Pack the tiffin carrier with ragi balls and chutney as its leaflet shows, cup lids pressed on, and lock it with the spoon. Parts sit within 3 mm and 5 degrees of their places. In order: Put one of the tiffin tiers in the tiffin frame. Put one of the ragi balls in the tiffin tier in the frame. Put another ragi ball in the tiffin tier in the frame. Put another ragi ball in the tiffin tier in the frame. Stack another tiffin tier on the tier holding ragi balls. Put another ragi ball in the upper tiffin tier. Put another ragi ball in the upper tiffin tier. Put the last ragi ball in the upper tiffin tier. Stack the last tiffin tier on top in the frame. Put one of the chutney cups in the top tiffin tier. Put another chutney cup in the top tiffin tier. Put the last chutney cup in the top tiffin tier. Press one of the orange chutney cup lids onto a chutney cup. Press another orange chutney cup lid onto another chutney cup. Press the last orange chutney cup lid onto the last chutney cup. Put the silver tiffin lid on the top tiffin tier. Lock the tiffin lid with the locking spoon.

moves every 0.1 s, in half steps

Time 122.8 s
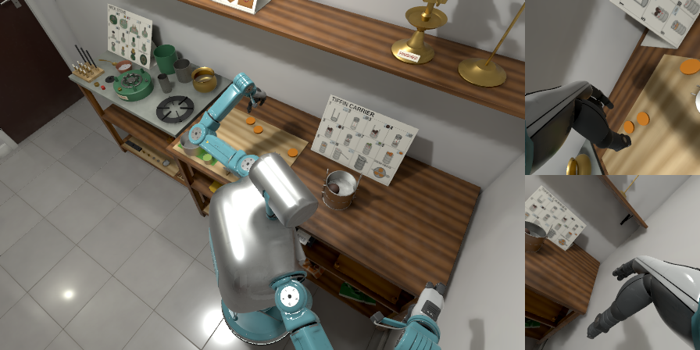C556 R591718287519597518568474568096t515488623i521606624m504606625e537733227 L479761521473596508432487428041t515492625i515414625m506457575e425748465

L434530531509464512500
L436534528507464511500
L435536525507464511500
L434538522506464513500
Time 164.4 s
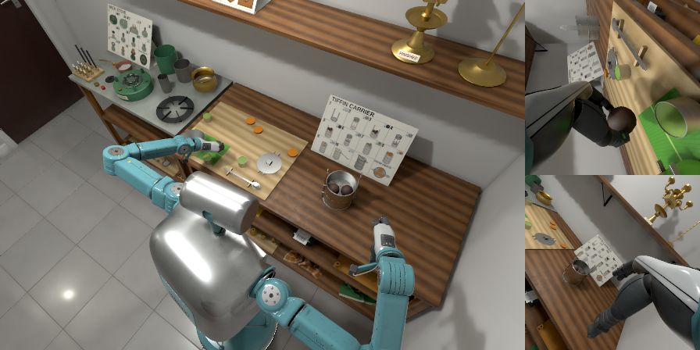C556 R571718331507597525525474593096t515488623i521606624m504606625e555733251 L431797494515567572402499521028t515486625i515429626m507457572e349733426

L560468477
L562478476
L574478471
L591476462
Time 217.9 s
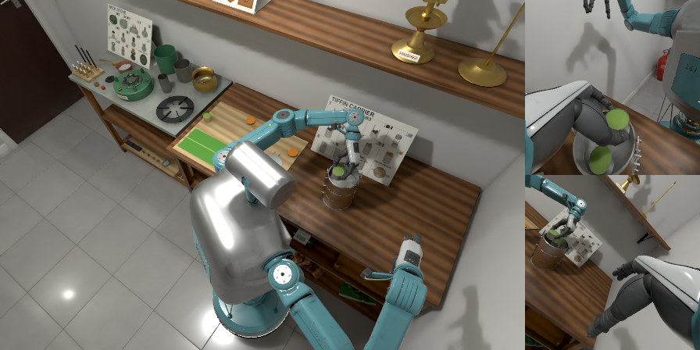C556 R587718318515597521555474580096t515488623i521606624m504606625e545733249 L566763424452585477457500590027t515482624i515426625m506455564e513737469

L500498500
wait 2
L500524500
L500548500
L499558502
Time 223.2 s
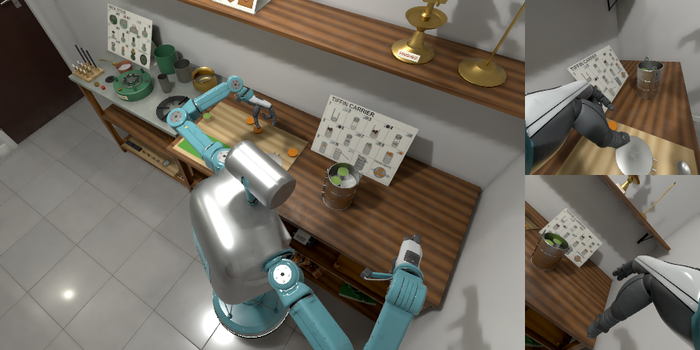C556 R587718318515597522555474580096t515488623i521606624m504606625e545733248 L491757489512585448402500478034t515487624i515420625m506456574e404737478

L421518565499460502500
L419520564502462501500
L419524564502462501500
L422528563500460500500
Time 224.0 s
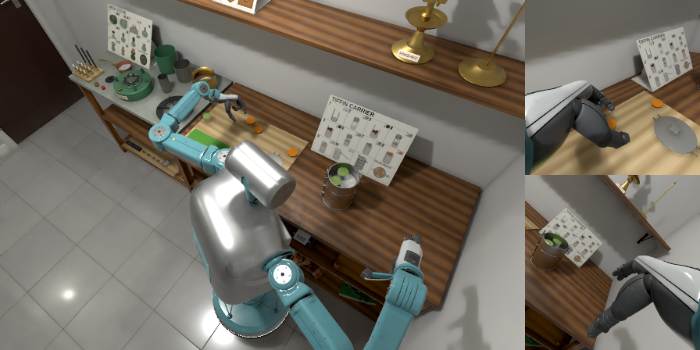C556 R587718318515597522555474580096t515488623i521606624m504606625e545733249 L459769517539585463431500428034t515487624i515420625m506456574e388738457

L420544562500462500500
L420548562499460502500
L423550562499460502500
L423550562502460501500
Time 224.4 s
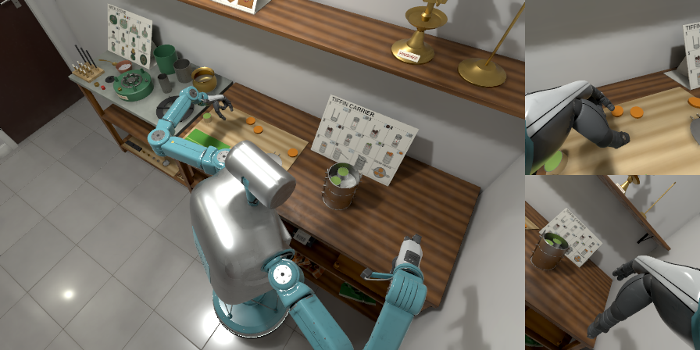C556 R587718318515597522555474580096t515488623i521606624m504606625e545733249 L443779530547584475454500411034t515487624i515420625m506456574e386741454

L423550562502460501500
L423550562502460501500
L425550563502460501500
L425550563502460501500
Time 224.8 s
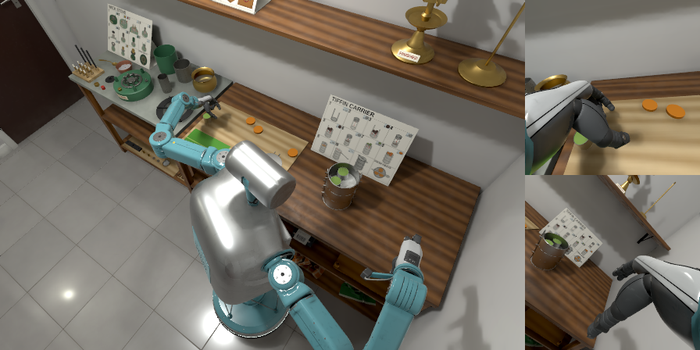C556 R587718318515597522555474580096t515488623i521606624m504606625e545733249 L428788542552584488477500403034t515487624i515420625m506456574e386744454

L425550563501460503500
L426550561499460502500
L433544556500464500500
L444536549502468501500
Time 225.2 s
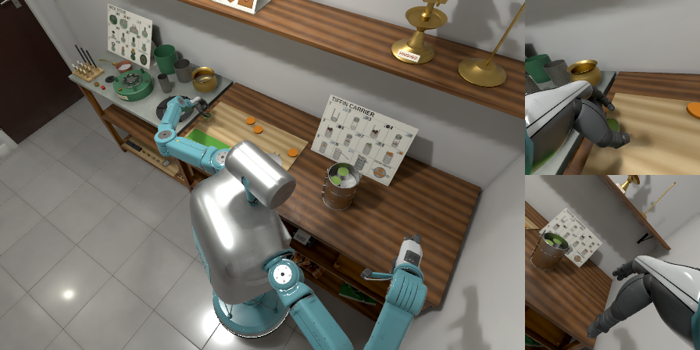C556 R587718318515597522555474580096t515488623i521606624m504606625e545733249 L413798555553585502505499400034t515487624i515420625m506456574e389748459

L467522529502480501500
L490508513
hold
hold
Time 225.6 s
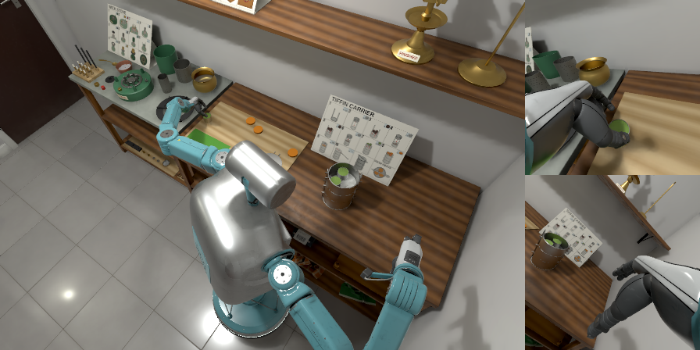C556 R587718318515597521555474580096t515488623i521606624m504606625e545733248 L409801559553585507514500401034t515487624i515420625m506456574e391749461

hold
hold
hold
L500520500t500503500i500497500
L500542500
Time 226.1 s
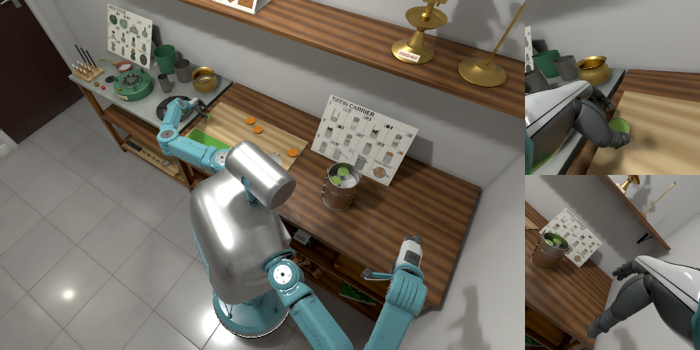C556 R587718318515597521555474580096t515488623i521606624m504606625e545732249 L409804559553585507514500401036t515488624i515419625m506456574e391750461

L501548503
L502542501t500501500
L502526501
hold
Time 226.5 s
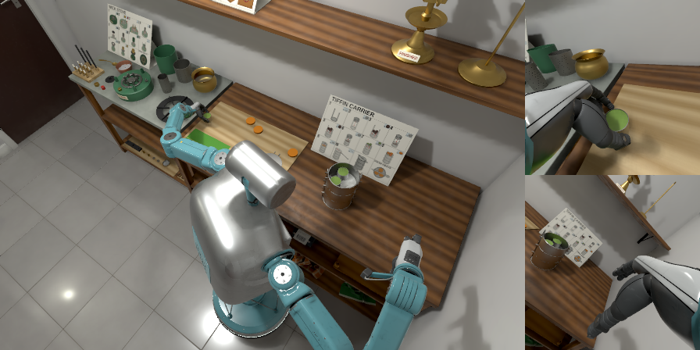C556 R587718318515597521555474580096t515488623i521606624m504606625e545733249 L409811560553585507513500401038t515490624i515417625m506456574e392755462

L500500500
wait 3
Lt500497500i500503500
Lt500495500i500505500
Li500505500
Lt500496500i500505500
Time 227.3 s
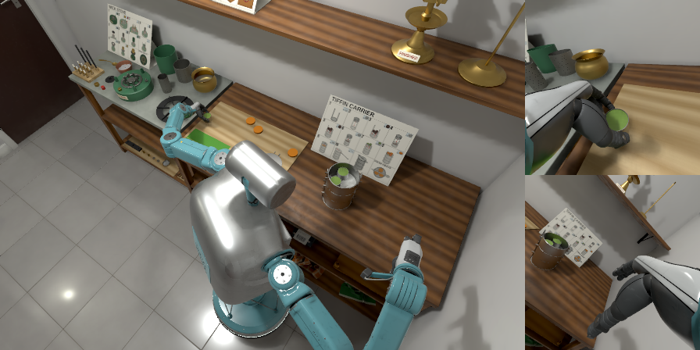C556 R587718318515597521555474580096t515488623i521606624m504606625e545732249 L409811559553585507513500401032t515486624i515421625m506456574e392755462

Lt500496500i500505500
Li500505500
Lt500496500i500505500
Lt500498500i500502500
Lt500494499i500506499m500500498
Lm500500497
Lt501492499i501507499m500500497
Lm500500497
Lt500493499m500500497
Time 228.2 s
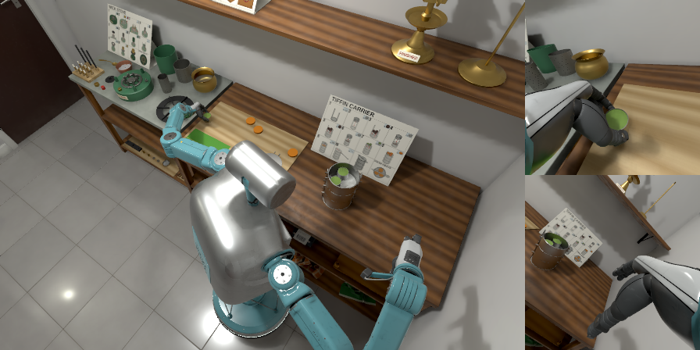C556 R587718318515597521555474580096t515488623i521606624m504606625e545733249 L409811559553585507513500401027t515483624i515426625m506456570e392755462

Lm500500497
hold
Lm500500497
L500484500
L500454500
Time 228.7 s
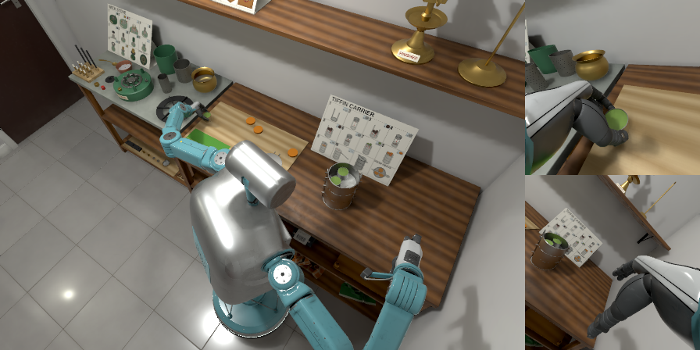C556 R587718318515597521555474580096t515488623i521606624m504606625e545733249 L409810560553585507514500401027t515483624i515426625m506456566e392754462

L509430496499502502500t501493499m500499498
L529424489499504502500
L559436481500508500500
L587458474501512498500
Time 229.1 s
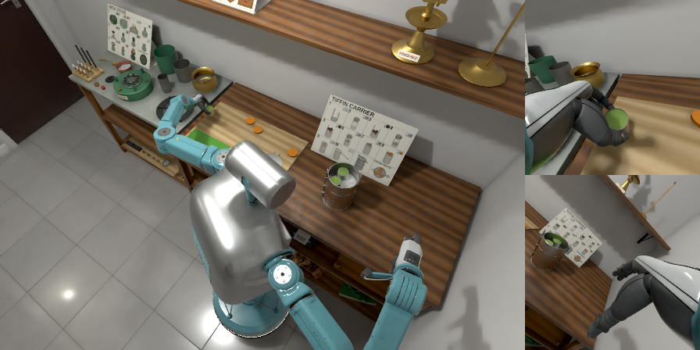C556 R587718318515597521555474580096t515488623i521606624m504606625e545732249 L417795557552585505510500400027t515483624i515426625m506455564e389744459

L603472469501516498500
L610478466500516500500e500454500
L610480466500516500500e507450508
L610480466498516499500e511456513
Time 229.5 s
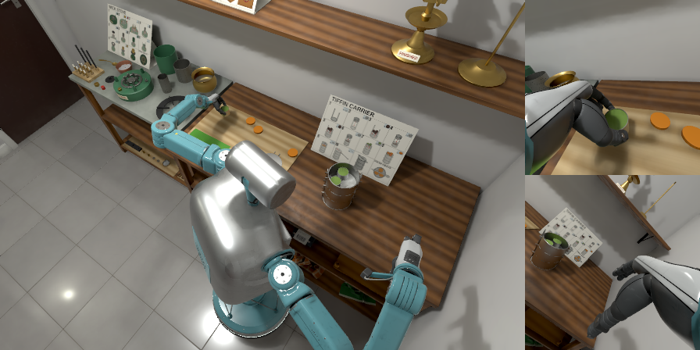C556 R587718318515597521555474580096t515488623i521606624m504606625e545733249 L440790549552585499498500400027t515483624i515426625m506455564e389735459

L610480466499516497500
L610480466501516498500
L608480465500516500500
L608478465500516500500
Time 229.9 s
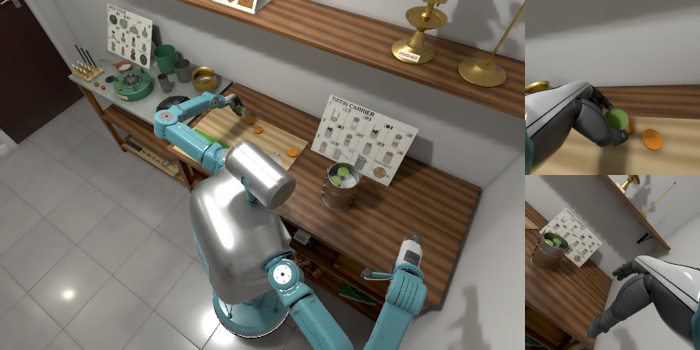C556 R587718318515597521555474580096t515488623i521606624m504606625e545733249 L463786542552585493487500401027t515483624i515426625m506455564e393726464

L607478462500516500500
L606480457498514499500
L603480453499514497500e527494529
L602478451501514498500e526508531
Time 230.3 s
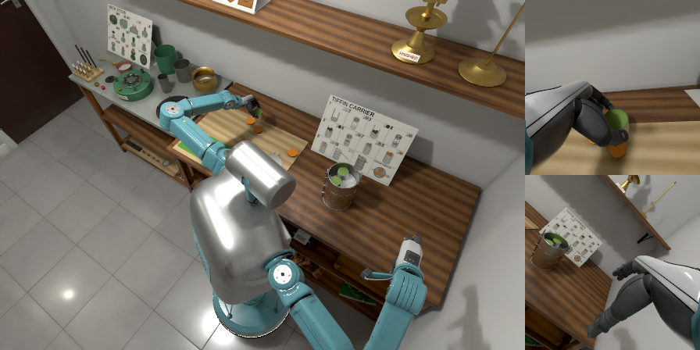C556 R587718318515597521555474580096t515488623i521606624m504606625e545733249 L482782534551585488478500402027t515483624i515426625m506455564e399722470

L601478445500514500500
L598480441500512500500
L594480437498512499500
L592478433499512497500
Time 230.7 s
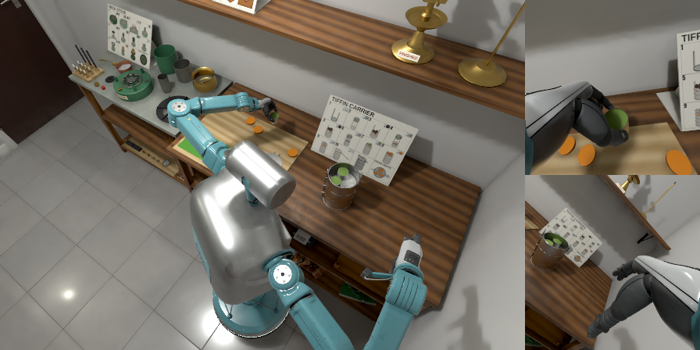C556 R587718318515597521555474580096t515488623i521606624m504606625e545733249 L505778520550585483468500405027t515483624i515426625m506455564e405725477

L588478431501512498500
L586480427500512500500
L583480423500510500500
L581480420498510499500
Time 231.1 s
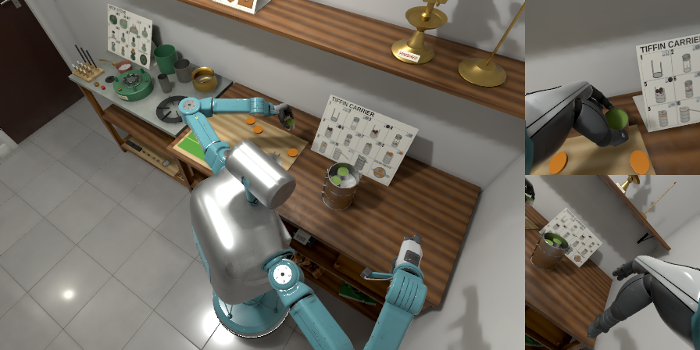C556 R587718318515597521555474580096t515488623i521606624m504606625e545733249 L523773504549585480461500408027t515483624i515426625m506455564e415731486

L578480416500510500500
L577480415500508500500
L573480413500508500500
L570480411500508500500
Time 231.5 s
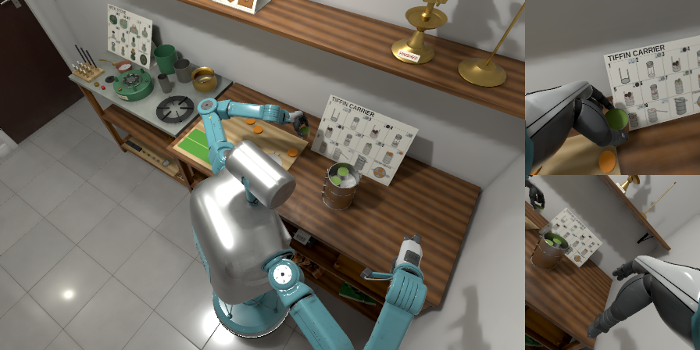C556 R587718318515597521555474580096t515488623i521606624m504606625e545733249 L539769485547585476455500411027t515483624i515426625m506455564e433741494

L566480406500508500500e614538522
L564480405501506498500e620528512
L563482402500506500500e625522503
L563482402498506499500e631516490
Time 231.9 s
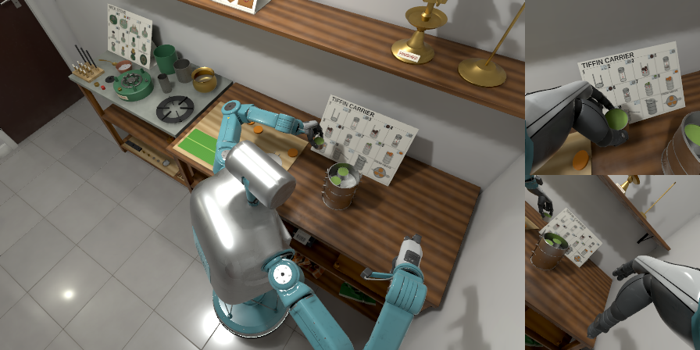C556 R587717318515597521555474580096t515488623i521606624m504606625e545733249 L552765465546585474451500413027t515483624i515426625m506455564e458748497

L562482404500506500500e629510480
L562480404500506500500e627504467
L562482404500506500500e621496459
L560482403500506500500e610492453
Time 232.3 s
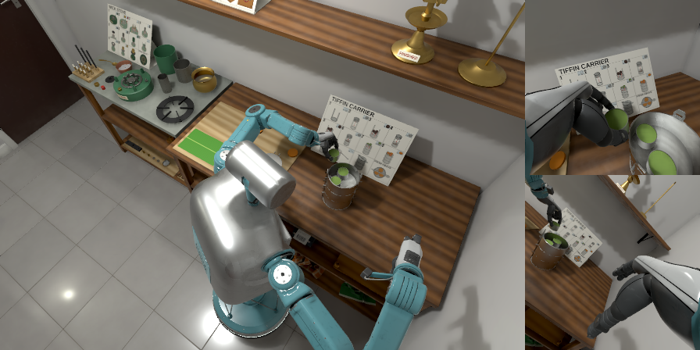C556 R587718318515597521555474580096t515488623i521606624m504606625e545733249 L565762445545585472447500415027t515483624i515426625m506455564e485748491

L562482404500508500500e605488443
L562482404e600486435
L553494415499506497500e578492441
L541518433e551504456
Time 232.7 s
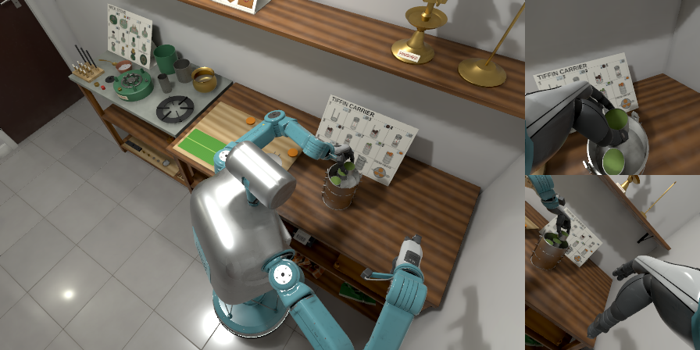C556 R587718318515597521555474580096t515488623i521606624m504606625e546733249 L577760426544585471444500417027t515483624i515426625m506455564e505746478

L525526461
L510516483500502500500
L502504497
hold
hold
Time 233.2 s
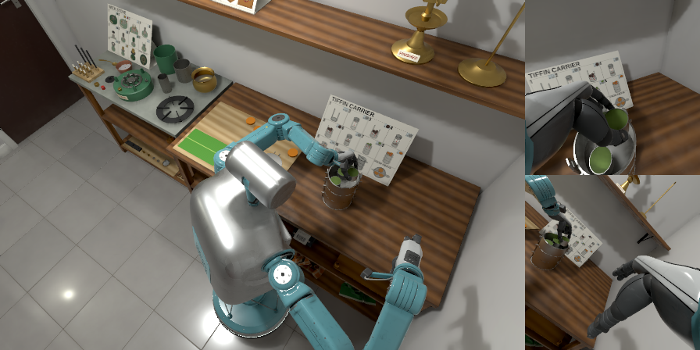C556 R587717318515597521555474580096t515488623i521606624m504606625e546733249 L579763422543585470443500418027t515483624i515426625m506455564e508747474

hold
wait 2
L500524500
L501548498
L501558498500498500500
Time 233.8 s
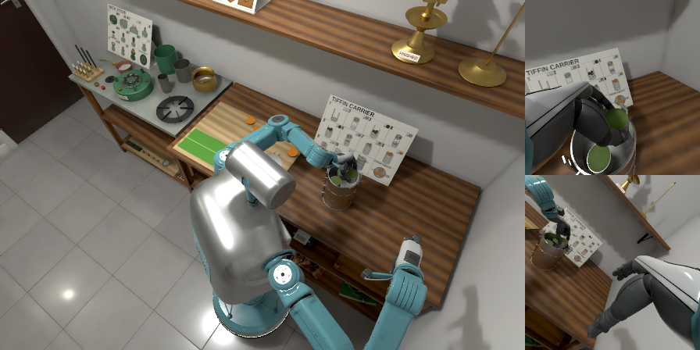C556 R587718318515597521555474580096t515488623i521606624m504606625e546733249 L579766422543585470443500418027t515483624i515426625m506455564e508750475

L501556498
L498548499
L500538500
L500530500
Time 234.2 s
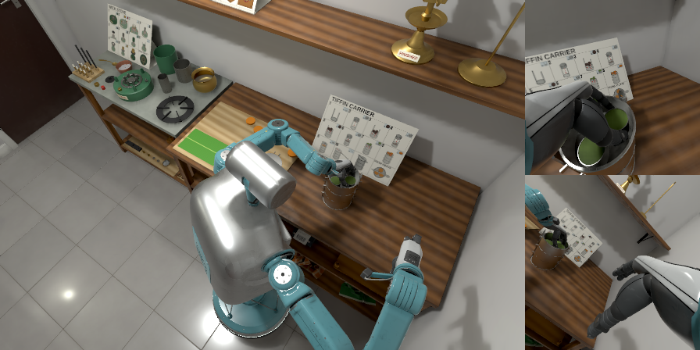C556 R587718318515597521555474580096t515488623i521606624m504606625e546733249 L579777422544585470444500417027t515483624i515426625m506455564e506756474

L500522500e495506501
L500512500
hold
hold
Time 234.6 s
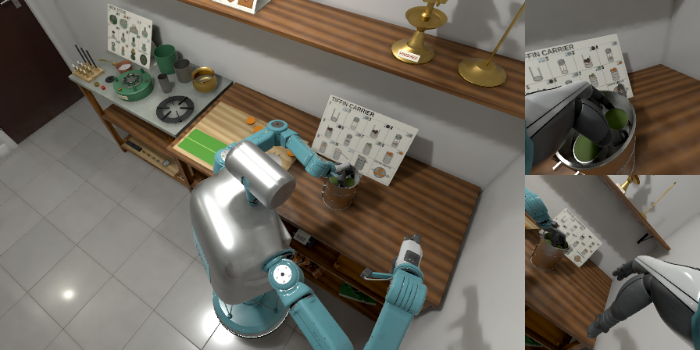C556 R587717318515596521555474580096t515488623i521606624m504606625e545733249 L579781422544585471444500417027t515483624i515426625m506455564e505758475

hold
Lt501497500i500504500
Lt500499500i500500501
Lt500501500i500499500
Lt500502500i500498500
Lt500502500i500498499
Lt500503500i500497500
Li500497500m500500501
Lt500501500i500497500m500501505
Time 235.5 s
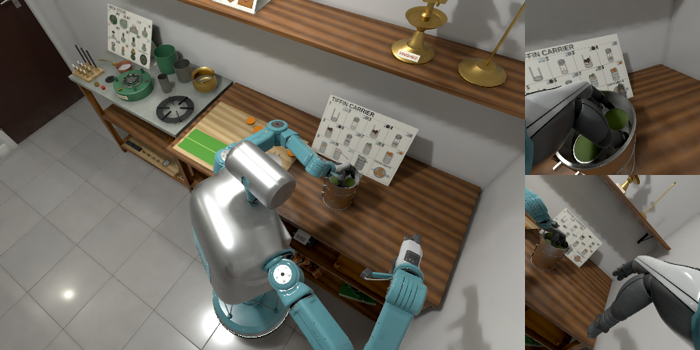C556 R587718318515597521555474580096t515488623i521606624m504606625e545733249 L579781422544585471444500417033t515486624i515422626m506455564e505757475

Lm500500506
Lm500500506
Lm500500505
Lm500501504
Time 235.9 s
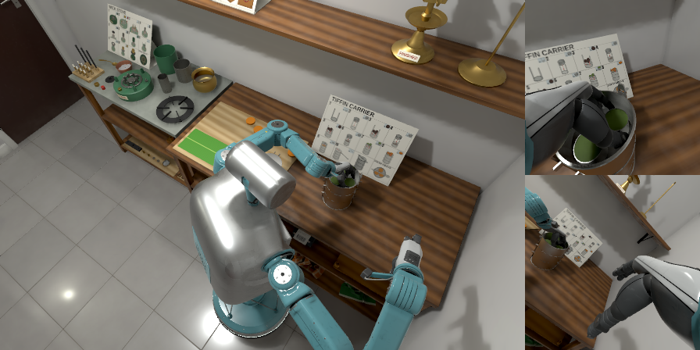C556 R587718318515597521555474580096t515488623i521606624m504606625e545733249 L579781422544585471444500417034t515487624i515420625m506456571e505757475

hold
hold
L500480500
L500456500
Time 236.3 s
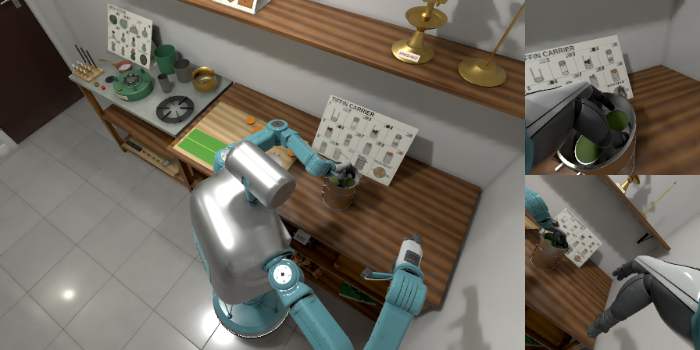C556 R587718318515597521555474580096t515488623i521606624m504606625e545733249 L579779422544585471444500417034t515487624i515420625m506457574e506757475

L500438500
L497434505500502500500
L490440525498508499500e483464525
L483452550498516499500
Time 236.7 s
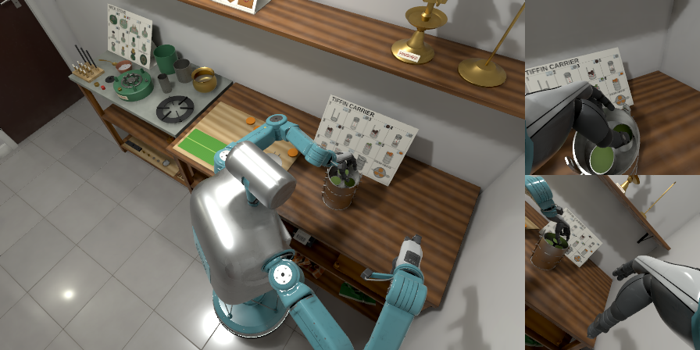C556 R587718318515597521555474580096t515488623i521606624m504606625e545733249 L579767424543585469442500419034t515487624i515420625m506457574e506750476

L474474577497526498500
L466492596497534498500
L462506603497536498500
L460510602495536497500
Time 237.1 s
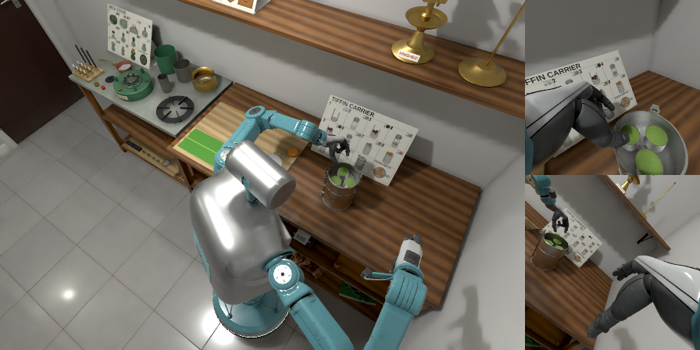C556 R587717318515596522555474580096t515488623i521606624m504606625e546733249 L571764444535583457423499436034t515487624i515420625m506457574e485751490

L457520598495536497500
L452528592496536495500e382496524
L448538586497534498500
L445546579497530498500
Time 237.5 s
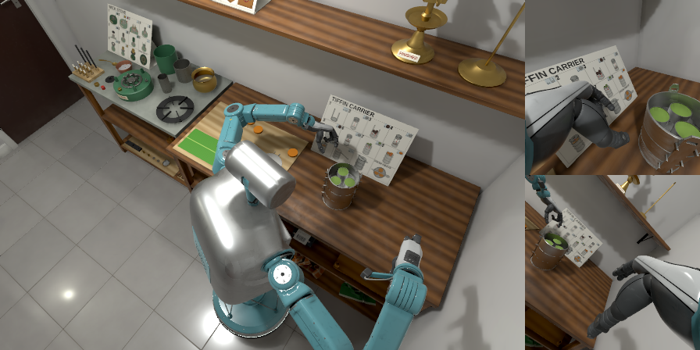C556 R587717318515596522555474580096t515488623i521606624m504606625e545733249 L560770463525581447410499457034t515487624i515420625m506457574e460751496

L444554574497530498500
L442558568497528498500
L439562562497528498500
L438566556497526498500
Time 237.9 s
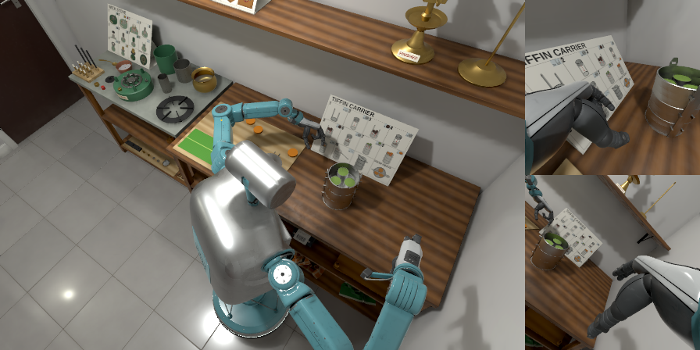C556 R587718318515597522555474580096t515488623i521606624m504606625e545733249 L547783477515579441403500475034t515487624i515420625m506457574e446751496

L439568555497526501500
L440570553497526501500
L439570550497526501500
L439568550498524499500
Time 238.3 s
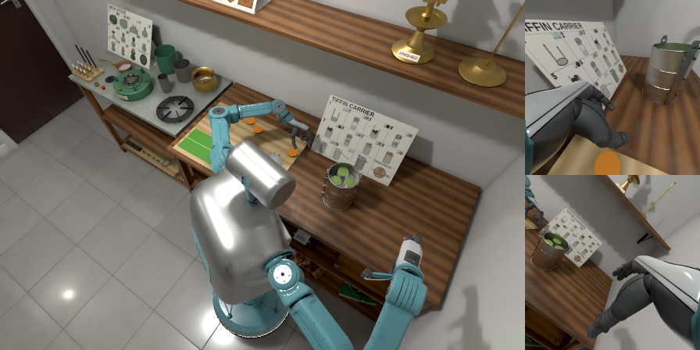C556 R587718318515597522555474580096t515488623i521606624m504606625e545733249 L534797488504577437400500493034t515487624i515420625m506457574e441753495

L445562547498522499500
L455552539497518501500
L474532522497512501500
hold
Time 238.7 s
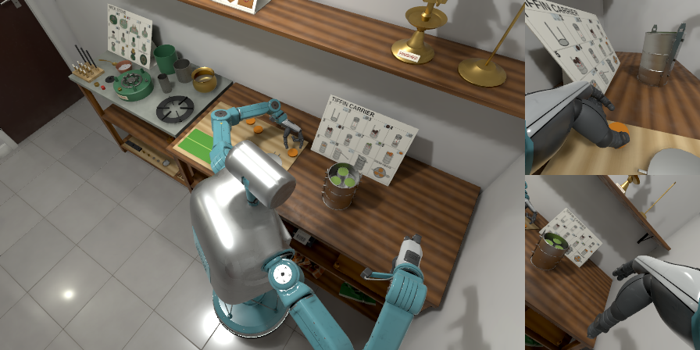C556 R587718318515597521555474580096t515488623i521606624m504606625e545733249 L526806494498576435400500503034t515487624i515420625m506457574e442757494

L498502499
L498500499502500501500
L500500500
hold
hold
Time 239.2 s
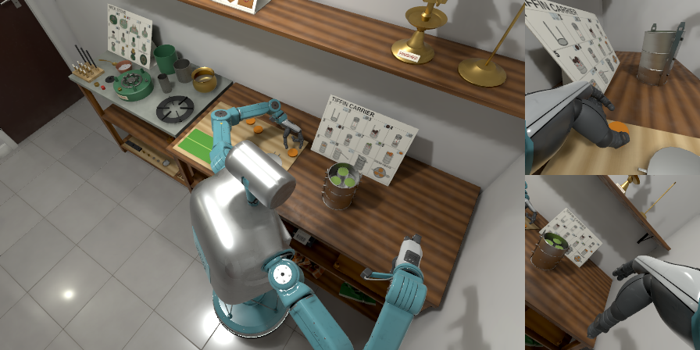C556 R587718318515597521555474580096t515488623i521606624m504606625e545733249 L526806494498577436400500504034t515487624i515420625m506457574e442757494

hold
L500522500t500506500i500494500
L500542500
L500550500t500505500
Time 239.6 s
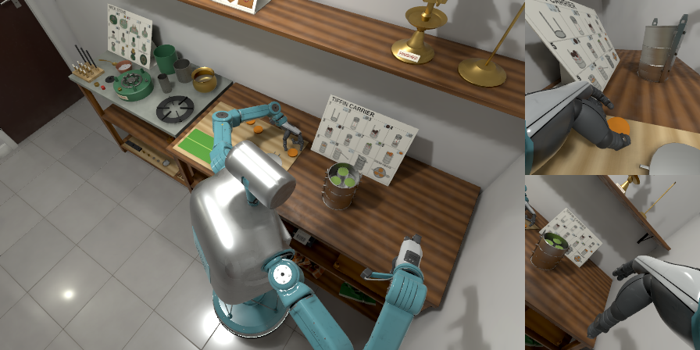C556 R587718318515597521555474580096t515488623i521606624m504606625e545733249 L526811494498576436400500504041t515491624i515415625m506457574e443759494

L500542500e510512499
L500526500
hold
hold
hold
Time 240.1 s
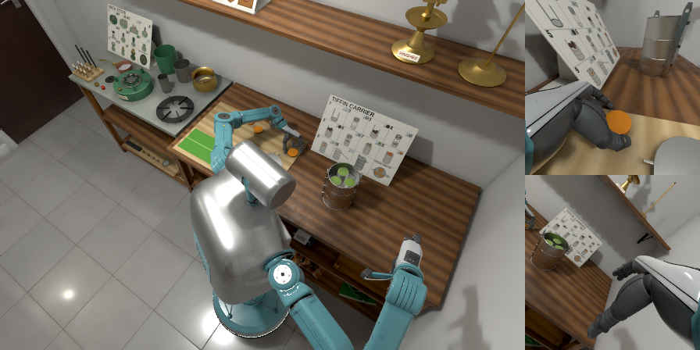C556 R587717318515597521555474580096t515488623i521606624m504606625e545733249 L526816494498577436400500504042t515492624i515414625m506457574e445761494

Lt500494500i500505500
hold
Li500505500
Lt500496500i500505500
Lt500497500i500505500
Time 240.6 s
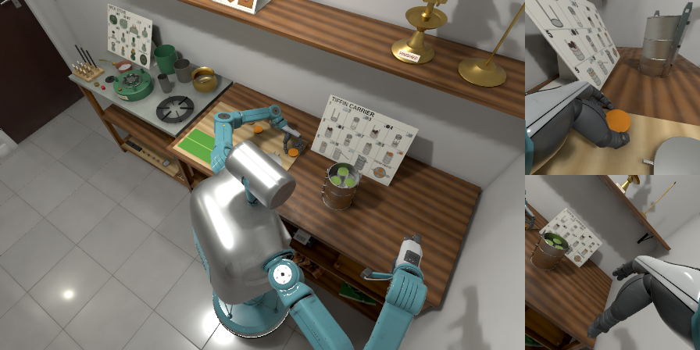C556 R587718318515597521555474580096t515488623i521606624m504606625e545733249 L526816494498577436400500504033t515486624i515420625m506457574e445761494

Lt500497500i500505500
Lt500498500i500502500
Lt500493499i500507499m500500498
Lt500487498i501513498m500500497
Lt501486498i502514498m500500497
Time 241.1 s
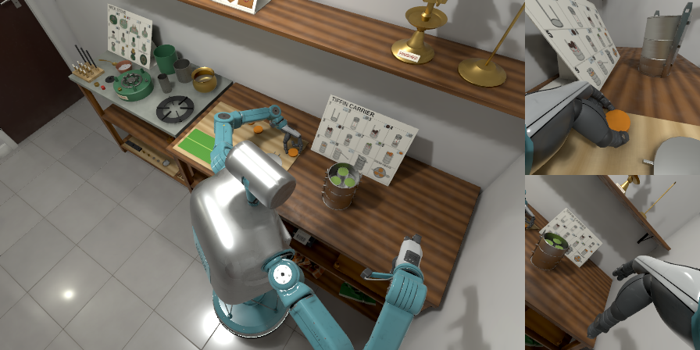C556 R587718318515597521555474580096t515488623i521606624m504606625e545733249 L526816494498577436400500504030t515485624i515423625m506457572e445761494

Lt501484498i502515498m500500497
Lm500500497
Lm500500497
Lm500500497
hold
L500496500m500500497
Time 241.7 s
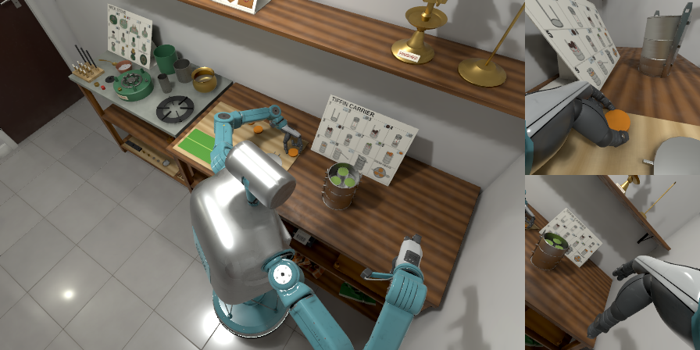C556 R587718318515597521555474580096t515488623i521606624m504606625e545733249 L526816494498577436400500504030t515484624i516423625m506457567e445761494

L500470500
L500442500
L507424495502504501500m500499498
L518418485500508500500
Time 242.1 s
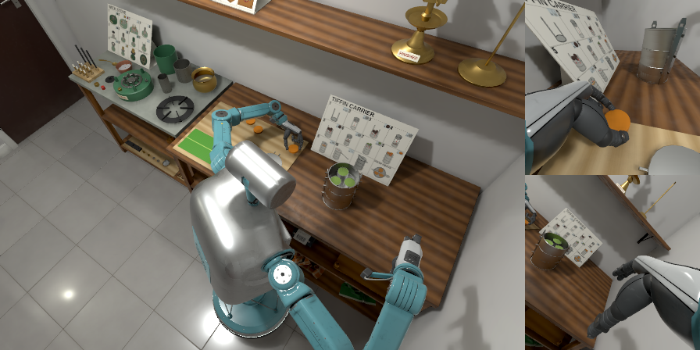C556 R587717318515597521555474580096t515488623i521606624m504606625e545733249 L527806494497577436400500505030t515484624i516423625m506456565e443757494

L534418469500516500500
L549422455500524500500
L560424447500528500500
L562426444500530500500
